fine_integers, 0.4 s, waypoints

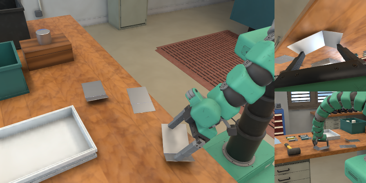R 704 116 41, 51 -28 -81, 48 88 1, 108. Camera 1044 432 555, -42 -67 -61, -86 51 4
70361,11594,4092,6336,24516,-1964,10813

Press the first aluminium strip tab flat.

70705,11905,3757,6289,24534,-1876,10808
